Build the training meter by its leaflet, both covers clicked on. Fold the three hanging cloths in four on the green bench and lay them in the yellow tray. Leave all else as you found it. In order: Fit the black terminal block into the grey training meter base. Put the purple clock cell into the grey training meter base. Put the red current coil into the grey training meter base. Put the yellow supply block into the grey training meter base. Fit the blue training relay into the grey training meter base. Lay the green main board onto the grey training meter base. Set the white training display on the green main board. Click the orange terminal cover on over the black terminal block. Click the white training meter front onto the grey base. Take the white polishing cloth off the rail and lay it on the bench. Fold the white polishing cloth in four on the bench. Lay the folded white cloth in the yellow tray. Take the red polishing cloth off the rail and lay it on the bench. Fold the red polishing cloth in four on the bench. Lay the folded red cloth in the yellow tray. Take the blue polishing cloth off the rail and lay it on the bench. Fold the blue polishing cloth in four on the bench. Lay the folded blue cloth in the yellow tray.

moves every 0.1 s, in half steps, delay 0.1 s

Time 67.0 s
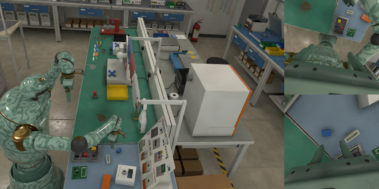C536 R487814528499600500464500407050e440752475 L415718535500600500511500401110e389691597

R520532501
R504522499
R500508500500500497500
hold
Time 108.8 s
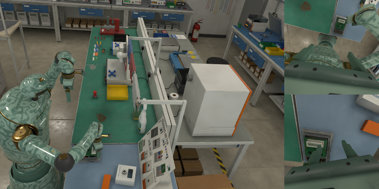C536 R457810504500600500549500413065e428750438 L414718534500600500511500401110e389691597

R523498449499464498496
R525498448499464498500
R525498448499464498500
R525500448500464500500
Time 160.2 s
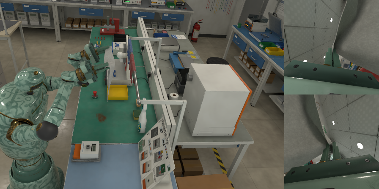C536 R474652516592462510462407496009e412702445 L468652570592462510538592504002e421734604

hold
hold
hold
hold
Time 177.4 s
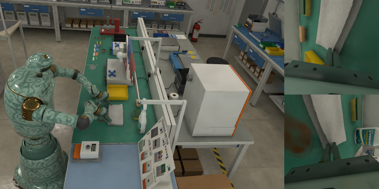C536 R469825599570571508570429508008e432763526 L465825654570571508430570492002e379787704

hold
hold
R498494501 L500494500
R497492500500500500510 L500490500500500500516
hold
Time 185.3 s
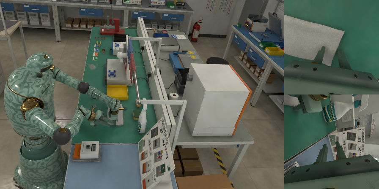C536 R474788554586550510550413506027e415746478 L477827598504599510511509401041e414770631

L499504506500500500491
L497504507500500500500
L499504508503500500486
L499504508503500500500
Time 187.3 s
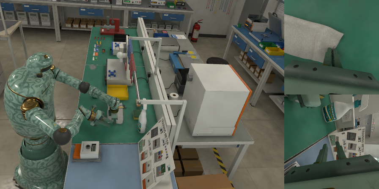C536 R474788553586550510550413506027e415746478 L477827602505599511512510401004e414773636

L496510498
L496510498
hold
hold
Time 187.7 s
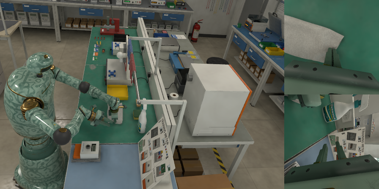C536 R474788554586550510550413506027e415746478 L477827602505599511512510401002e414773637

hold
L497504500
L498498501
L498490501
L498482504
L499478506
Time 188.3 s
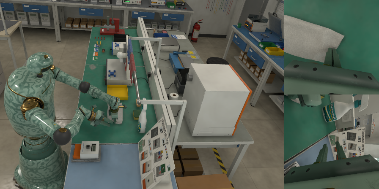C536 R475789554586550510550413506027e415746478 L477825603505599511511510401002e414772638

L499478508
L496478508498500501500
L496480508
L497484507498500501500
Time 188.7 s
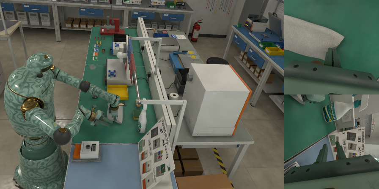C536 R475788554586550510550413506027e415746478 L477821604504599510511509401002e415772640

L499488506
hold
hold
hold
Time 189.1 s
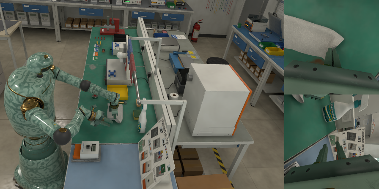C536 R475788554586550510550413506027e415746478 L477819605504599510512509401002e415772641

L497496500
L498490504
L498484511497500500500
L497476517
L496470518497500500500
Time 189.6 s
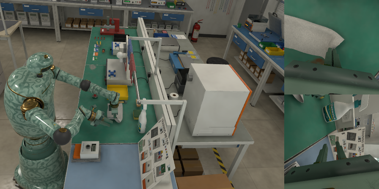C536 R475788553586550510550413506027e415746478 L477817606504600509512508401002e415772643

L495466521497500500500
L496466522496500501500
L496470525496500501500
L495474528496500501500
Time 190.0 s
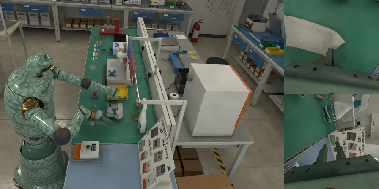C536 R475788554586550510550413506027e415746478 L476811610505600506511505401002e416771649

L495476531494502499500
L496478532
L494480533496500501500
L494482533496500501500
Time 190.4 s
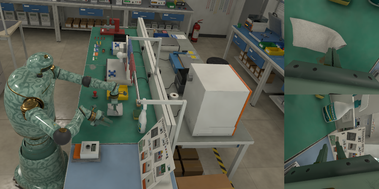C536 R475788554586550510550413506027e415746478 L475805617505600502511502401002e415770658

L494484533493500500500
L495488535493500500500
L495490538493500500500
L495492538494500499500
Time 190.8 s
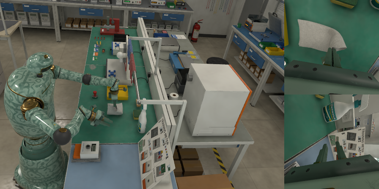C536 R475788554586550510550413506027e415746478 L475803624505600498511497401002e414770664

L494494536494500499500
L494498536493500500500
L494502536492502499500
L495504538492502499500
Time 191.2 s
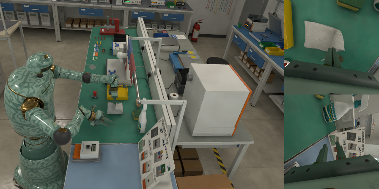C536 R475788554586550510550413506027e415746478 L474802633506600493511492401002e411772673

L494506536492500499500e483520524
L495508535490500500500
L495514535490500500500
L494516533492500499500
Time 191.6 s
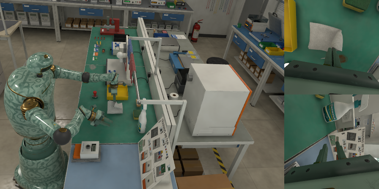C536 R475788554586550510550413506027e415746478 L473803640507599486510485402002e407776678

L495518531492500499500
L495518528492502499500
L497516524494500499500
L497512517496500501500
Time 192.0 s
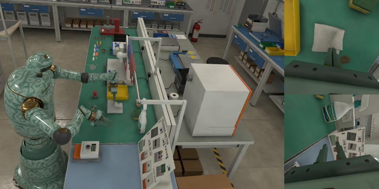C536 R475789554586550510550413506027e415746478 L472807646507598480510480403002e404779681

L499504508497500500500
hold
hold
hold
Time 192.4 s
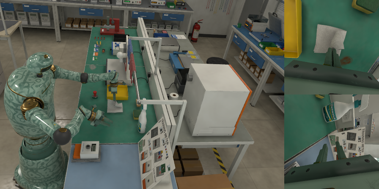C536 R475788554586550510550413506027e415746478 L472808648508597478510478403002e403780683

hold
hold
L498500504497500500500
L497502510494500499500
L496506518493502500500
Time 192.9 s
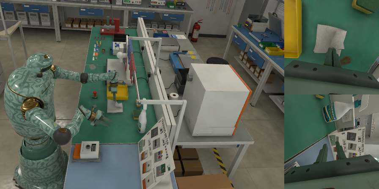C536 R475789553586550510550413506027e415746478 L472809649508597477510476403002e403781683

L496506522492502499500
L497506524492500499500
L497508524492500499500
L496510522490500500500
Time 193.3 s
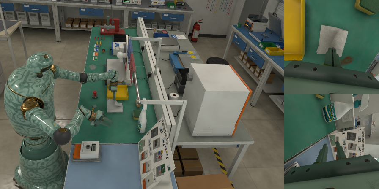C536 R475788554586550510550413506027e415746478 L471810653508596472509471405002e401782685

L498510521490500500500
L498514518492500499500
L497520517e492518499
L496522512497500500500
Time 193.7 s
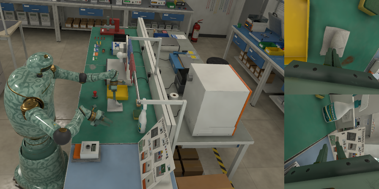C536 R475789554586550510550413506027e415746478 L471813658509593466509465407002e398784687

L497524510497500500500
L499524508
L499526506
L500526500503500500500
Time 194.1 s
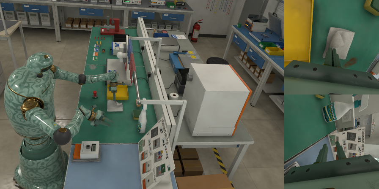C536 R475788554586550510550413506027e415746478 L471819660509593464509463407002e396788687

L500524497
L498520497503500500500
L499514498503500500500
hold
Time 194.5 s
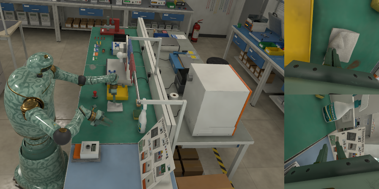C536 R475788554586550510550413506027e415746478 L471824659509594466509465407002e396789686

hold
hold
hold
L498496504500500500510
L497494507500500500520
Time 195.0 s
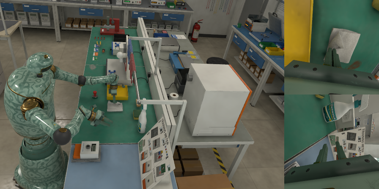C536 R475788554586550510550413506027e415746478 L471824659508594467509466406002e396790685

L498492511
L499492513
L498494514
L496496512
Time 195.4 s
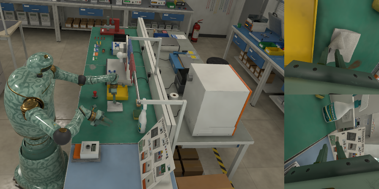C536 R475788554586550510550413506027e415746478 L471823661508594467509466406022e396789686

L496496512
L498496511500500500503
L498496511
L498492511502500499504
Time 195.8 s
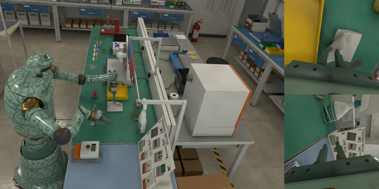C536 R475788554586550510550413506027e415746478 L470822664508594467509466406023e395788688

L497476510506500501500
L498458504511500502503
L499456488516500501500
L500466473516500501503
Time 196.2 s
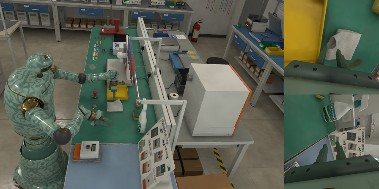C536 R475788554586550510550413506027e415746478 L470816666508596472509471405030e397784689

L501476460516500501500
L502480454516498501504e521490478
L501484453516498501500e523490474
L501484453514500502503e523486474
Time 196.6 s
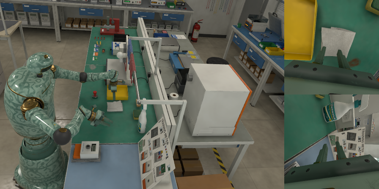C536 R475789554586550510550413506027e415746478 L470811657507598483510483402037e401782685

L501484453514500502500
L500484456513500501500
L499488471508500501500
L499496491503500500500
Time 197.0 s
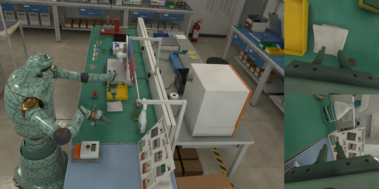C536 R475789554586550510550413506027e415746478 L471808648506600493510493401040e406778681

hold
L498500501
L499500498
L501506492503500500500
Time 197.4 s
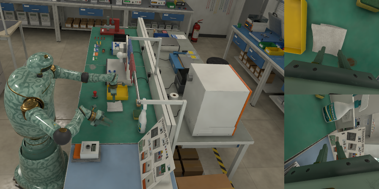C536 R475789554586550510550413506027e415746478 L471808648506600494510493401040e405778681

L504516485506500501500
L505524477507500500500
L506530471510498500500
L507532468510498500500
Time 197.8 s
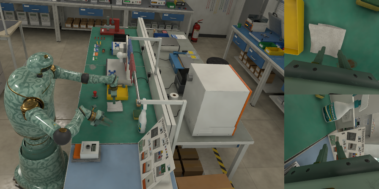C536 R475789554586550510550413506027e415746478 L472811645506600497510496401040e407779678

L508534470510500500500
L505538477508500501500
L503542483507500500500
L501536492
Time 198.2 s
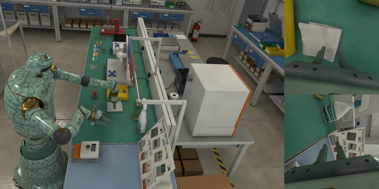C536 R475789554586550510550413506027e415746478 L473819639504600504511504401040e408781670

L500524497
L500510500
hold
hold
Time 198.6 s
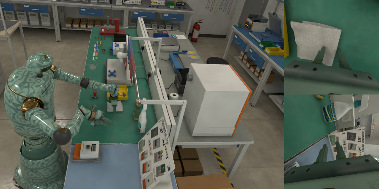C536 R475788554586550510550413506027e415746478 L474825637505600506511505401040e408783668

hold
L497500500
L497504500
L500506500
L500504500
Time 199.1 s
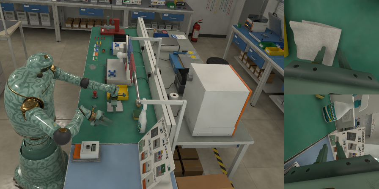C536 R475789554586550510550413506027e415746478 L473826637505600506511505401040e407784668

L499504498
L497504500
L498506501
L500504500
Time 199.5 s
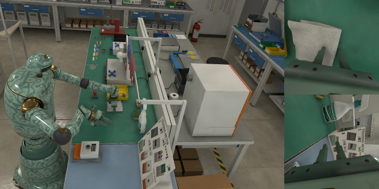C536 R475788554586550510550413506027e415746478 L473827637505600506511505401040e407784668

L500504500
L500504500
L498506501
L498506501
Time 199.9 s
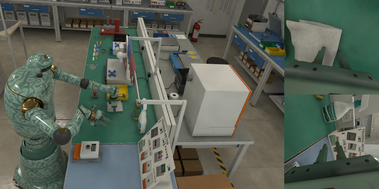C536 R475788554586550510550413506027e415746478 L473828637505600506511505401040e407785668

L500498500
hold
hold
L498500501
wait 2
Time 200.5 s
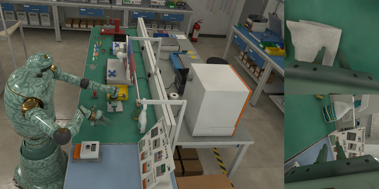C536 R475788554586550510550413506027e415746478 L473828637505600506511505401040e407785668

hold
L498502501
hold
hold
L500504500500500500495
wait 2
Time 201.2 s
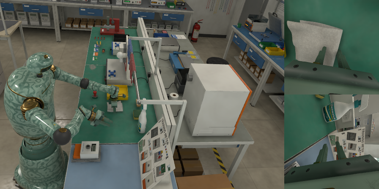C536 R474788554586550510550413506027e415746478 L474828638505600506511505401035e407785668

hold
L497504500498500501494
hold
L499504498500500500496
hold
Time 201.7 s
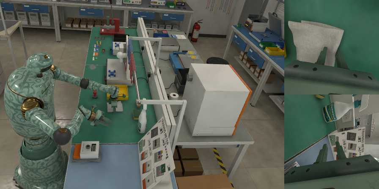C536 R475788554586550510550413506027e415746478 L473828638504600506511505401030e407785668

L499504498500500500495
hold
L499502498497500500495
L499504498
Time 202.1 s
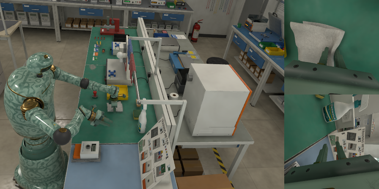C536 R474788554586550510550413506027e415746478 L473828638504600507511506401022e407784668

L498504501500500500495
hold
L500504500500500500495
hold
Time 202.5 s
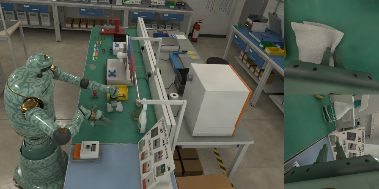C536 R475788553586550510550413506027e415746478 L474828637505600506511506401011e407784668

L498506501500500500495
L498504501500500500495
hold
hold
hold
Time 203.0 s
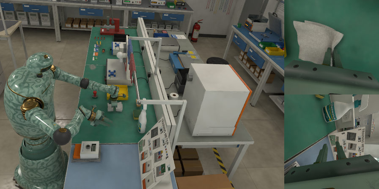C536 R474788553586550510550413506027e415746478 L474827637505600506511505401007e407784668

L498504501
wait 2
L498502501
L498492504
L499478508
L499460513
L500446514
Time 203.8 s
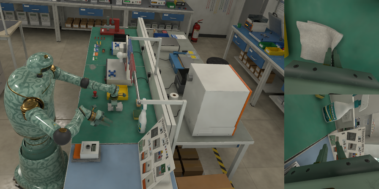C536 R475789554586550510550413506027e415746478 L473825638505600506511505401004e408783669

L499442520498500501500
L499444526
L500444527497500500500
L500444527
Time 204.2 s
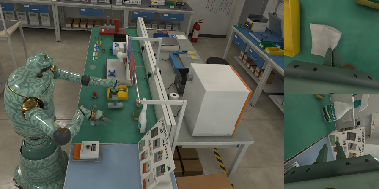C536 R475788554586550510550413506027e415746478 L474814642504600505511505401004e409778673

L501446529
L502446530498500501500e504456527
L500448532e502454530
L500448534497498500500
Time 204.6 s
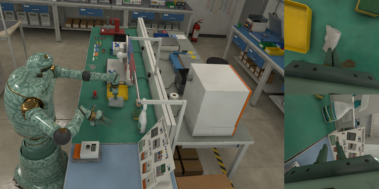C536 R475789553586550510550413506027e415746478 L474801649505600504511503401004e410768680

L500450534e496456530
L500450534497500500500e497454527
L501452539
L500456542497500500500
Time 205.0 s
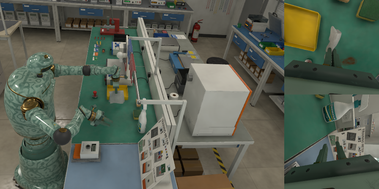C536 R475788554586550510550413506027e415746478 L474792655505600502511501401004e409761684

L501462546
L497470551498500501500e489470525
L498478556
L497484558
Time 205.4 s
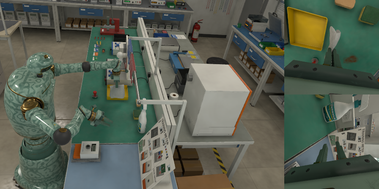C536 R475788554586550510550413506027e415746478 L474784665505600501511500401004e408755689

L496490560
L497490561
L497492561
L496492560
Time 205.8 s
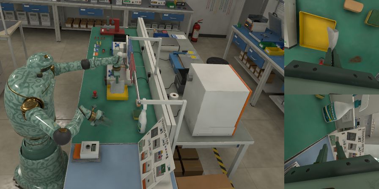C536 R475789554586550510550413506027e415746478 L474782678505600500511500401004e405752693

L496494560
L497496561
L497502561
L496506560503500500500
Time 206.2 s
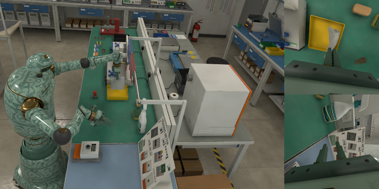C536 R475788554586550510550413506027e415746478 L473781692505600500511500401004e403751697

L494512561504500499500
L494516558504500499500
L494518558
L493518556503500500500
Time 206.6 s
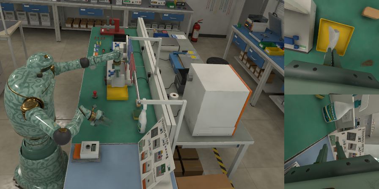C536 R475788554586550510550413506027e415746478 L473784704505600502511502401004e401752698

L495514545
L495510531504500499500
L496504515
hold
